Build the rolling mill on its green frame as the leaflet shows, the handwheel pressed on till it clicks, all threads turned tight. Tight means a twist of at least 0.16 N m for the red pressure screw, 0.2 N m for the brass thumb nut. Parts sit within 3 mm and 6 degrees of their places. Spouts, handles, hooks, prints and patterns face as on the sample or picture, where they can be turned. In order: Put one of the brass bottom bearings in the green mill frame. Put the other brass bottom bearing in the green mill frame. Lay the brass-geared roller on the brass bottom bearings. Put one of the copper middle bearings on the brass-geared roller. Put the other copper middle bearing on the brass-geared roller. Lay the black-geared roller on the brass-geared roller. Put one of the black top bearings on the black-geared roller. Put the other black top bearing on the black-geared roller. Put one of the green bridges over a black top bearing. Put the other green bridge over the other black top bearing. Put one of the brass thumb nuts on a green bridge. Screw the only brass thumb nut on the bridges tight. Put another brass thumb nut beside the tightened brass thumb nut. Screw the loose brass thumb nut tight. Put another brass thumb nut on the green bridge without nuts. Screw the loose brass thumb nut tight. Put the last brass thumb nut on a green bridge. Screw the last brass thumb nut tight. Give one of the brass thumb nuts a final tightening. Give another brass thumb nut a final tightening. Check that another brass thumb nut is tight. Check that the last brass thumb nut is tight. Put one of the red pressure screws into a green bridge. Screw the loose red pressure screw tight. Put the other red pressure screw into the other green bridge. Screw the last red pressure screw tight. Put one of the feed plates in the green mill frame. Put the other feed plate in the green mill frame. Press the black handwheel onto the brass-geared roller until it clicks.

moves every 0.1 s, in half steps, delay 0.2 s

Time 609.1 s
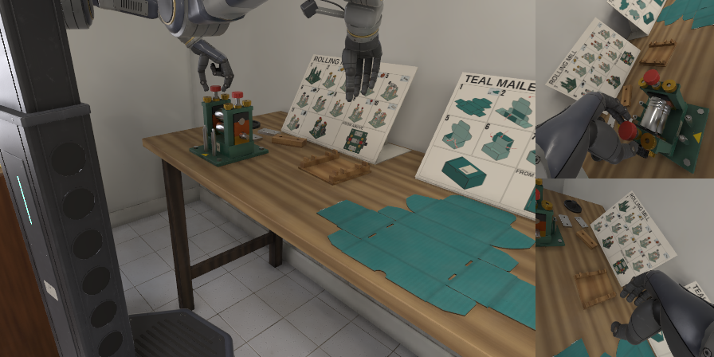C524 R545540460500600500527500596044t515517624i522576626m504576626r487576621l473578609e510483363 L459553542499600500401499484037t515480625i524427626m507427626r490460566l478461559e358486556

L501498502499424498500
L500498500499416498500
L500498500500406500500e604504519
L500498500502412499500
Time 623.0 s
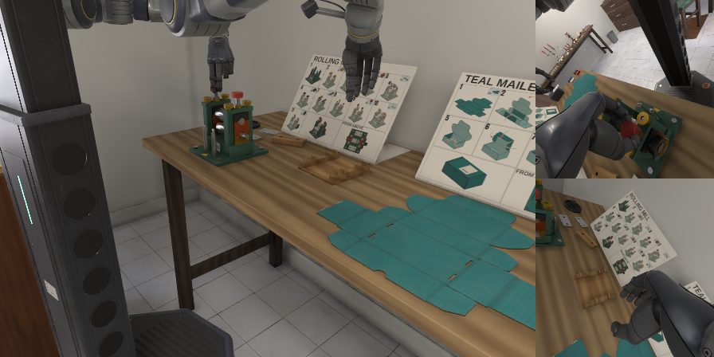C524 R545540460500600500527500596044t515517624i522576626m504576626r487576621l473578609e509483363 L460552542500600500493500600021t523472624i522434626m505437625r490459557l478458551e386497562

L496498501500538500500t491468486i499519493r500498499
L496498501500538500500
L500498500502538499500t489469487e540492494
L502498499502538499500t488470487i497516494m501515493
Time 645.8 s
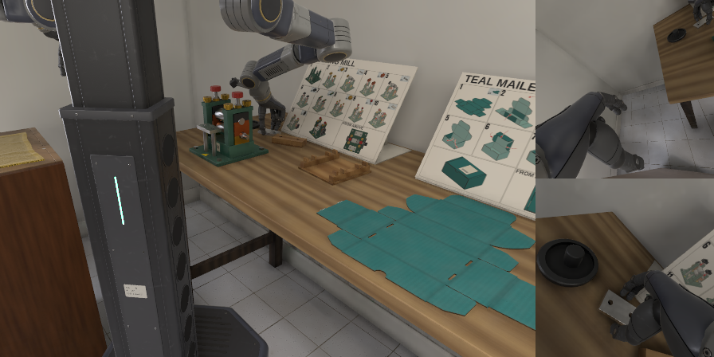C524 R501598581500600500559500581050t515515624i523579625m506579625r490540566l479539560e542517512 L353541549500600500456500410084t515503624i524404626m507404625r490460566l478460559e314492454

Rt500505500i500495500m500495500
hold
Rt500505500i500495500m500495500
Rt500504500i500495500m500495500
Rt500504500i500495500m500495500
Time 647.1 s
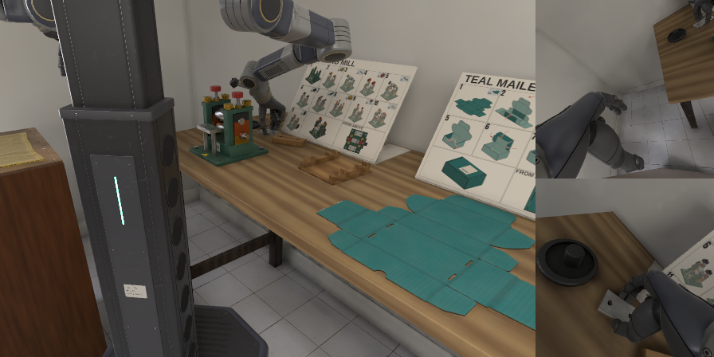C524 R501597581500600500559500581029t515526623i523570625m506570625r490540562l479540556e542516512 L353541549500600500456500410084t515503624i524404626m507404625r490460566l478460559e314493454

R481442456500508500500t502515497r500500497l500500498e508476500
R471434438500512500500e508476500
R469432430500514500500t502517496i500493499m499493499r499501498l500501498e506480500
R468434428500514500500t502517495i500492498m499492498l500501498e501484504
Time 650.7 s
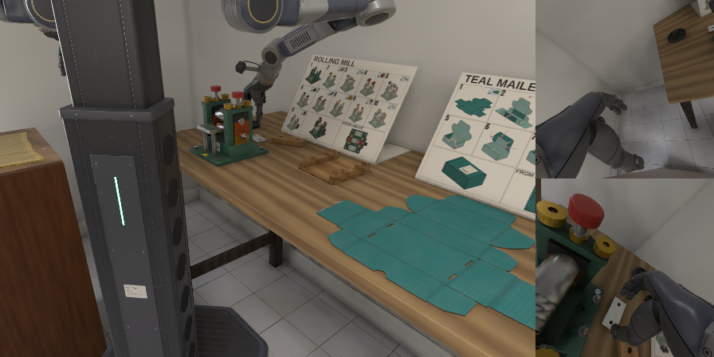C524 R488579555500600499441500580050t514514624i524579625m506579625r490540566l479539560e558489494 L353541549500600500456500410084t515503624i524404626m507404625r490460566l478460559e314493454

R504508505500464500500e511552488
R503512503500454500500e519594473
R504514505500444500500
R504516507500438500500
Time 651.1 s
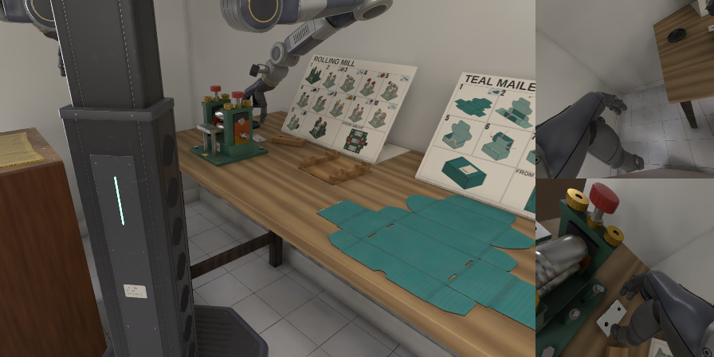C524 R488581557500600500420500560050t514514624i524579625m506579625r490540566l479539560e559496493 L353541549500600500456500410084t515503624i524404626m507404625r490460566l478460559e314493454

R502518508500434500500
R502520508502430499500e472548538
R502520508502430499500e465530550
R504518507500432500500e458520556
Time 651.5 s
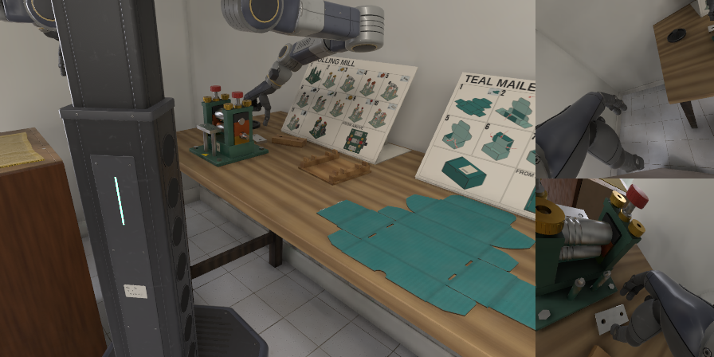C524 R489585559500600500401500515050t514514624i524579625m506579625r490540566l479539560e556512496 L353541549500600500456500410084t515503624i524404626m507404625r490460566l478460559e314493454

R504518507500432500500e452512562
R504518507502438499500
R504514505502452499500
R502508501500470500500
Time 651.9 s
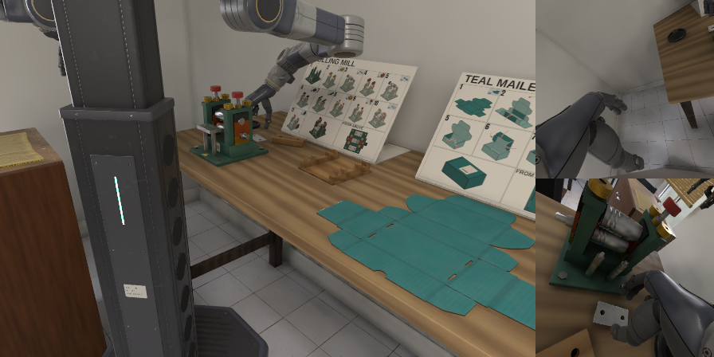C524 R490589560500600500404499471050t514514624i524579625m506579625r490540566l479539560e549514506 L353541549500600500456500410084t515503624i524404626m507404625r490460566l478460559e314492454

R502502499
hold
hold
R501502498
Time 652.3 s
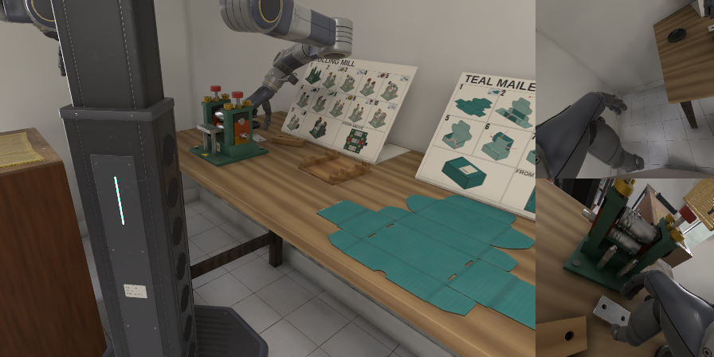C524 R490591561499600500411499454050t514514624i524579625m506579625r490540566l479539560e543516512 L353541549500600500456500410084t515503624i524404626m507404625r490460566l478460559e314493454

R502514499501498498500
R502526499
R499532498
R499530498e489510505
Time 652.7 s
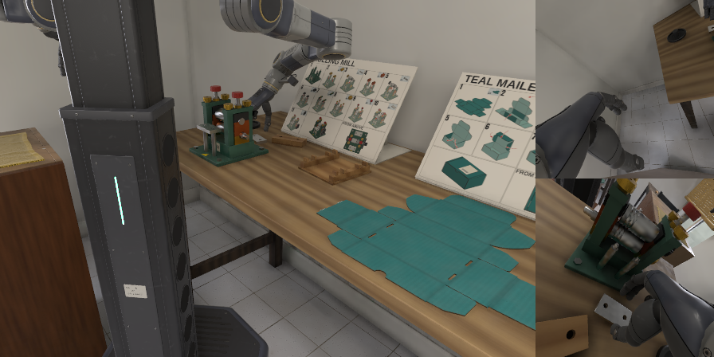C524 R490594561501600500412501453050t514514624i524579625m506579625r490540566l479539560e542517512 L353541549500600500456500410084t515503624i524404626m507404625r490460566l478460559e314493454

R501518498
hold
hold
hold
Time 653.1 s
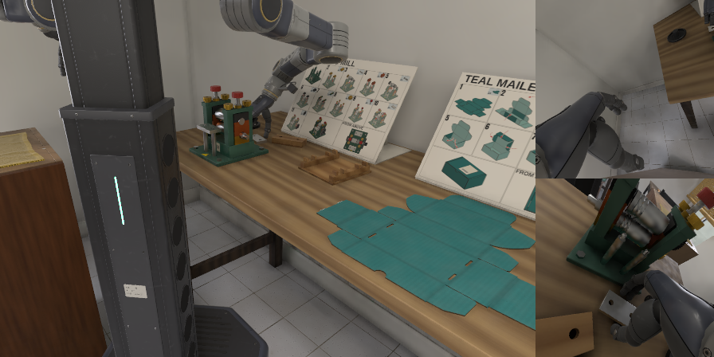C524 R490598561501600500412501453050t514514624i524579625m506579625r490540566l479539560e541519513 L353541549500600500456500410084t515503624i524404626m507404625r490460566l478460559e314492454

Rt501506500i500495500m500495500
R502500499
Ri500495500m500495500
R499500498t500504500i500496500m500495500
Ri500496500m500495500
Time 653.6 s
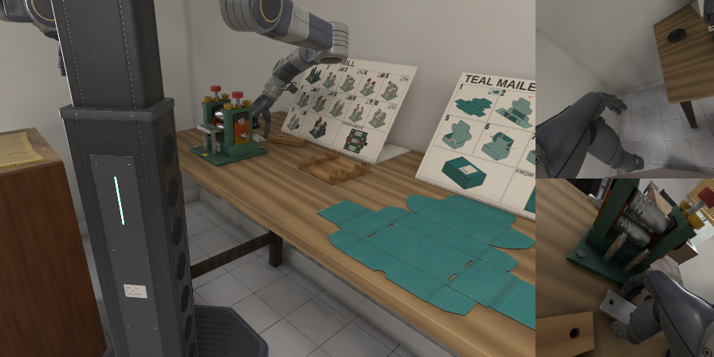C524 R490598561501600500412501453040t515519624i524575625m506575625r490540566l479539560e541519513 L353541549500600500456500410084t515503624i524404626m507404625r490460566l478460559e314492454

Rt500498500i500496500m500499500
Rt500503500i500499500m500498499
Rt501511498i499497499m500496498r500501498l500500498
Rt501518497i499495499m500493498r500500497l501500497
Ri499493499m500492498r500500497
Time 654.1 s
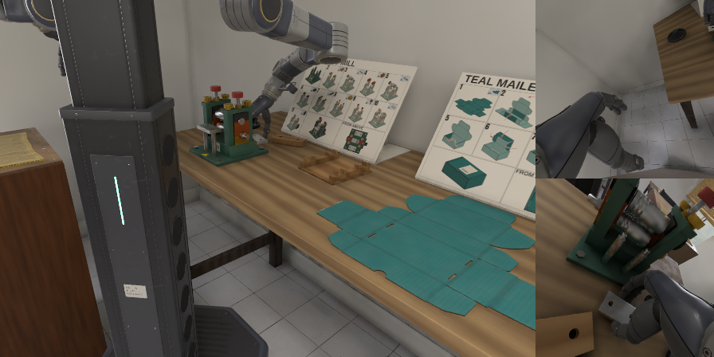C524 R490598561501600500412501453038t515519624i524572625m506572625r490540566l479539559e541519513 L353541549500600500456500410084t515503624i524404626m507404625r490460566l478460559e314492454

Rt501517497i499492499m499491498r500500497l501501497
Ri499491498r500500497
Rr500500497l500500498
Rm500491497r500500497l500500498
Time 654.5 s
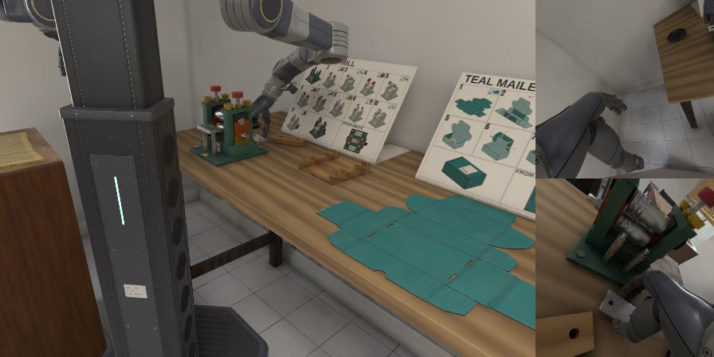C524 R490598561501600500412501453035t515522624i523572625m506572625r490540562l479540556e541519513 L353541549500600500456500410084t515503624i524404626m507404625r490460566l478460559e314492454

hold
Rt501517496r500501497l500501498
hold
hold
Rr500501499l500501499
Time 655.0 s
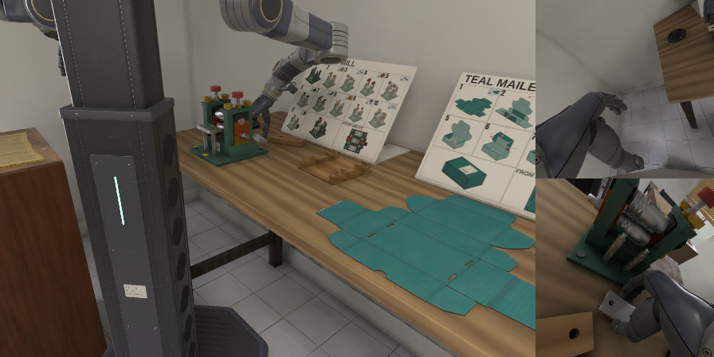C524 R490598561501600500412501453035t515521624i523571625m506571625r490541557l479541552e541519513 L353541549500600500456500410084t515503624i524404626m507404625r490460566l478460559e314492454

hold
Re498518494
Rr499501499e497528490
R501492498e497526490
R501474498e503510491
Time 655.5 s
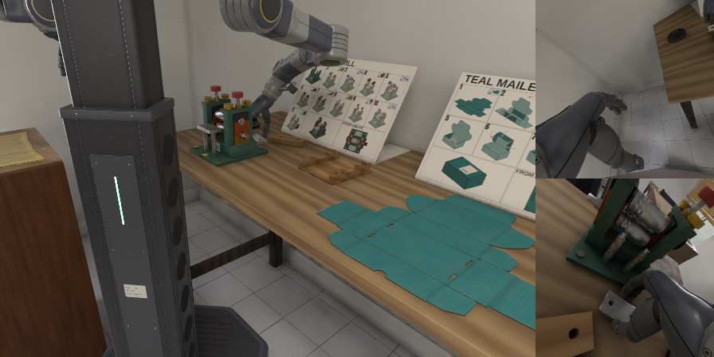C524 R490598561500600500412501453035t515521624i523571625m506571625r490542557l478541551e541520512 L353541549500600500456500410084t515503624i524404626m507404625r490460566l478460559e314492454

R501450498500502500500
R501422496500508500500
R498410492500522500500
R496418487500544500500e546468459
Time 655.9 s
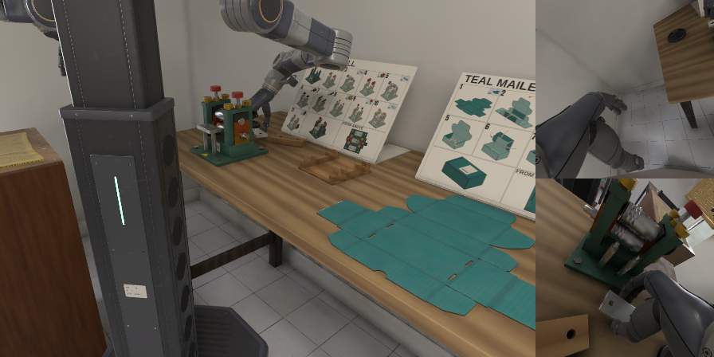C524 R490588561501600500411501455035t515521624i523571625m506571625r490542556l478541551e544521509 L353541549500600500456500410084t515503624i524404626m507404625r490460566l478460559e314492454

R495436483500560500500e551474445
R495454483500564500500e545484441
R495468483501566502500e539488441
R493478483501566502500e535486442
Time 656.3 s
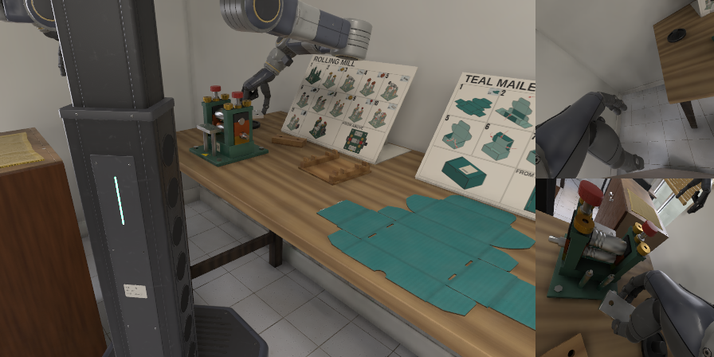C524 R489573558501600500400501494035t515521624i523571625m506571625r490542556l478541551e554515498 L353541549500600500456500410084t515503624i524404626m507404625r490460566l478460559e314493454

R493486483501566502500e530480447
R493488483500568500500e526472455
R494492481498568501500t500517496i500493499m500492498r500501500e519470465
R495494483500564500500e515468475
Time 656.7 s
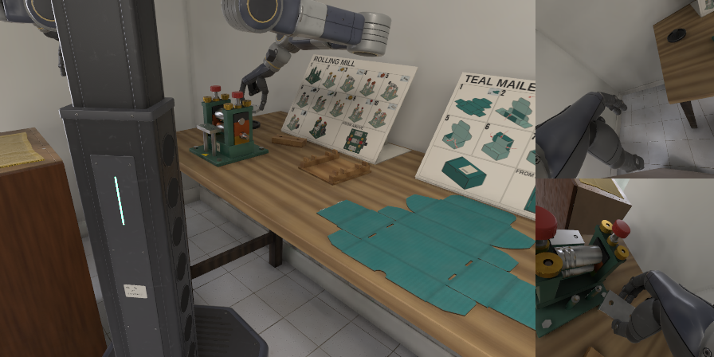C524 R488570555501600500410501543035t515521624i523571625m506571625r490542556l478541551e560510487 L353541549500600500456500410084t515503624i524404626m507404625r490460566l478460559e314493454

R495498483500564500500e509472487
R492500481499564502500e503498491
R493500483501564502500
R494500485500566500500
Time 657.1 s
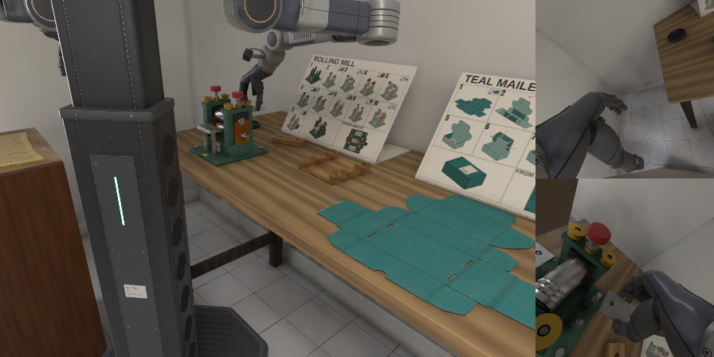C524 R486570551500600499440501580035t515522624i524572625m506572626r490543556l478541551e562506483 L353541549500600500456500410084t515503624i524404626m507404625r490460566l478460559e314492454

R494500485500568500500
R494500485502568499500
R495498485502568499500
R495500485500568500500e458550554
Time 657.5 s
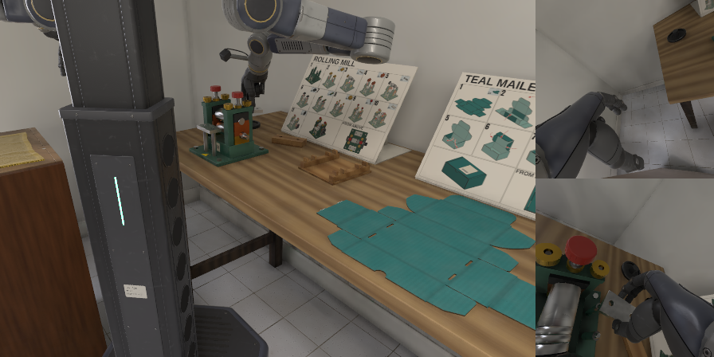C524 R484570548500600500486500599035t515522624i524572625m506572626r490543556l478541551e559519485 L353541549500600500456500410084t515503624i524404626m507404625r490460566l478460559e314492454

R495502483500568500500e452530569
R493502483499566498500e444530571
R493504483499566498500e435540563
R495506483499568498500e433540555
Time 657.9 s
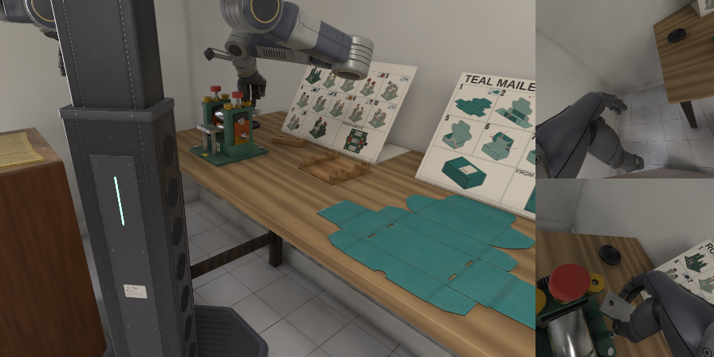C524 R483570545499600501536500593035t515522624i524572625m506572626r490543556l478541551e549528498 L353541549500600500456500410084t515503624i524404626m507404625r490460566l478460559e314492454

R495506483498564499500e444500565
R496510487498548499500e467460564
R498512492499532498500e481454549
R501508496500516500500e491472526
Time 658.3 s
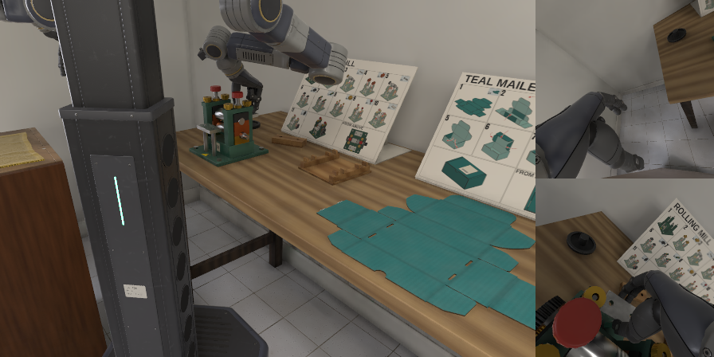C524 R481572542500600500573500569035t515522624i524572625m506572626r490543556l478541551e538528511 L353541549500600500456500410084t515503624i524404626m507404625r490460566l478460559e314492454

Rt502517496i499492498
hold
hold
R499500498501500496500e493486512
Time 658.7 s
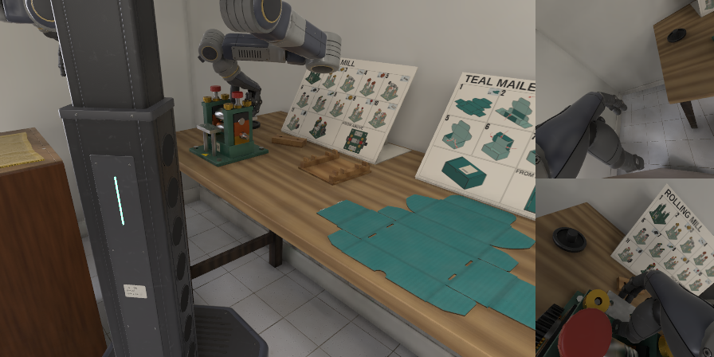C524 R481573541500600500578500563035t515522624i524571625m506572626r490543556l478541551e537525514 L353541549500600500456500410084t515503624i524404626m507404625r490460566l478460559e314493454

R498502499502502493500e487472525
R499510498e489474520
R502516499e496486507
R503512497e499492502
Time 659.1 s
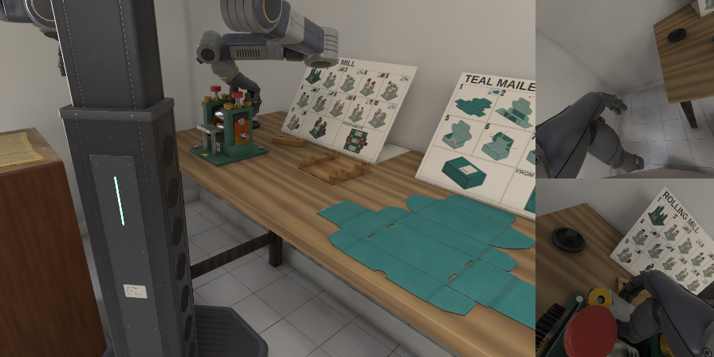C524 R481574542503600501578497563035t515522624i524572625m506572626r490543556l478541551e535521517 L353541549500600500456500410084t515503624i524404626m507404625r490460566l478460559e314493454

Re500498500
hold
hold
R501500498502500499500e497492505
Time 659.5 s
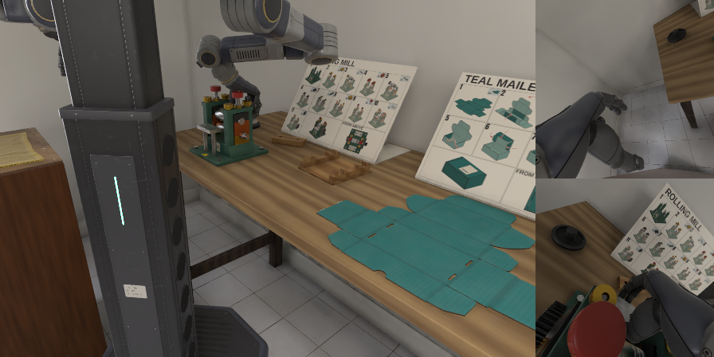C524 R481576541503600501578497563035t515522624i524572625m506572626r490543556l478541551e535520518 L353541549500600500456500410084t515503624i524404626m507404625r490460566l478460559e314493454

R501502498e496486507
R502504499e496484507
R502504499e495488506
R501502498e495494504
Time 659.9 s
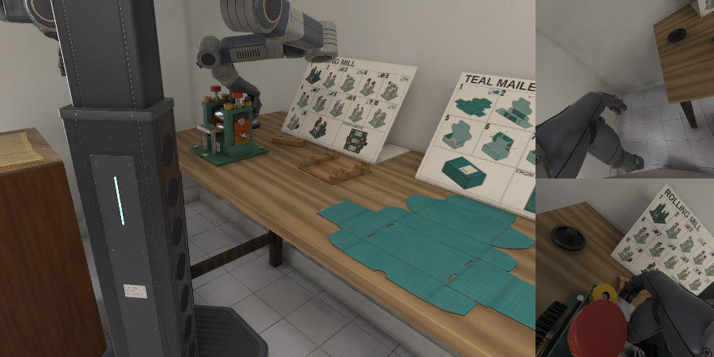C524 R481576542504600502578496562035t515522624i524572625m506572626r490543556l478541551e535518519 L353541549500600500456500410084t515503624i524404626m507404625r490460566l478460559e314492454

Re496498501
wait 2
Rt502513497i499494499m499493498
Rt501504500i500498500m500498500
Rt500499500i500501500m500501500
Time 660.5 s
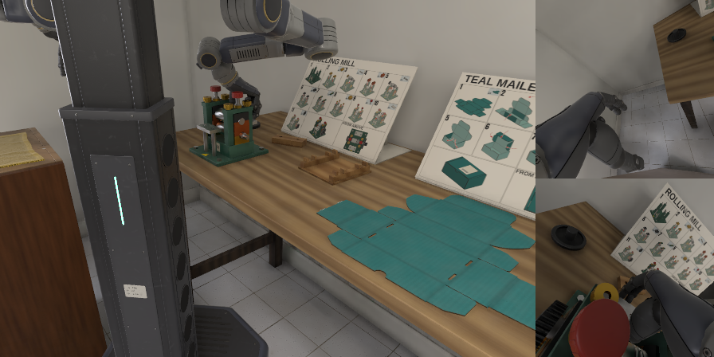C524 R481577542504600502578496562035t515522624i524572625m506572626r490543556l478541551e534517519 L353541549500600500456500410084t515503624i524404626m507404625r490460566l478460559e314492454

Rt500498500i500502500m500502500
Rt500497500i500503500m500503500
Rt500497500i500503500m500504500
Rt500496500
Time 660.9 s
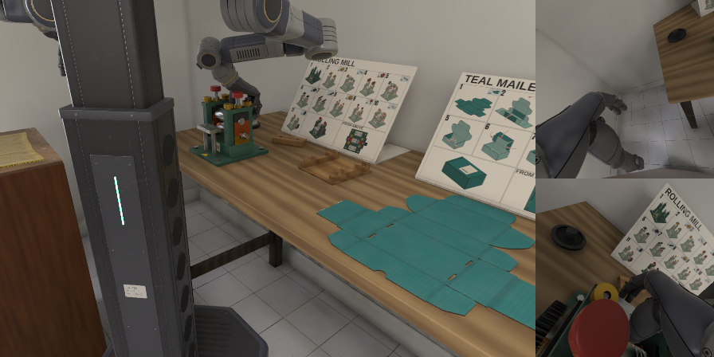C524 R481577542504600502578496562039t515520624i524574625m506574626r490543556l478541551e534517519 L353541549500600500456500410084t515503624i524404626m507404625r490460566l478460559e314492454

R499500498
Rt500496500
hold
R499496496t500496500
R499482496t500495500e493476511
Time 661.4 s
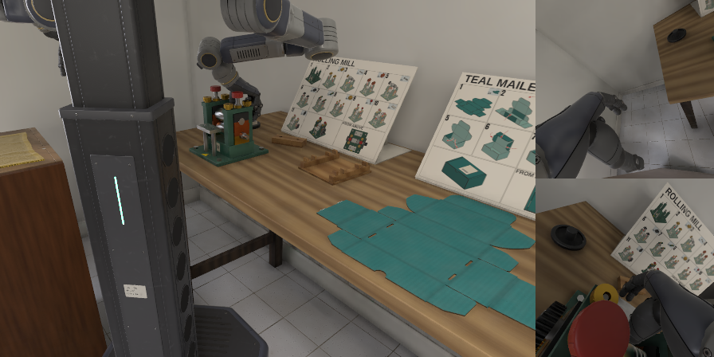C524 R481577542503600502578496562043t515518624i524576625m506577626r490543556l478541551e535517519 L353541549500600500456500410084t515503624i524404626m507404625r490460566l478460559e314492454

R499466498e494454516
R499456498e494444516
R501458498t500499500e495448512
R501474498t500502500r500498504l500499504e496466507
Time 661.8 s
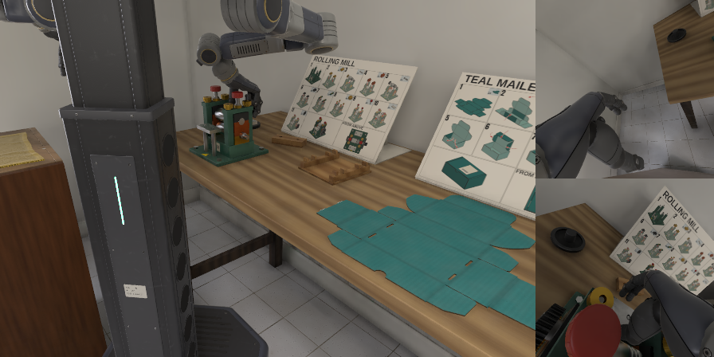C524 R481572542504600502578496563047t515515624i524576625m506577626r490543556l478541551e534509522 L353541549500600500456500410084t515503624i524404626m507404625r490460566l478460559e314492454

Rr500499504l500499503
Rt500502500r500498507l501498506
Rl501499504
R502496499t500504500i500497500m500496499r500499505l501499504
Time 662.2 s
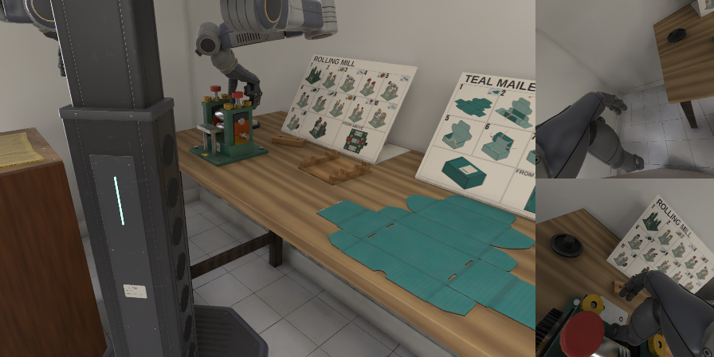C524 R481567541504600502578496563046t515516624i524576625m506577626r490541560l478540554e534504523 L353541549500600500456500410084t515503624i524404626m507404625r490460566l478460559e314493454

R502480499i500498500m500497499e499476502
R502462506t500509499i499495500m500495499r500500499l500500499e498442507
R500450529500492500500t500502500i500498500m500499500r500500501l500500501e499406502
R500448556500486500500t500507499i500495499m500496499r500500499l500500499e500394494
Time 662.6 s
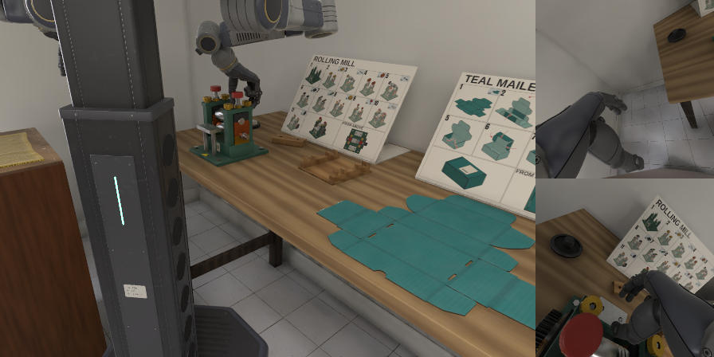C524 R481564542504600502578496563040t515519624i524574625m506574625r490540566l479539559e533498523 L353541549500600500456500410084t515503624i524404626m507404625r490460566l478460559e314493454

R500480577498482501500t500498501i500501500m500501501r500500501l500500501e500432492
R500518590499478502500r500500501e503488495
R501540596501476502500e508528500
R502550591501476502500t500498500
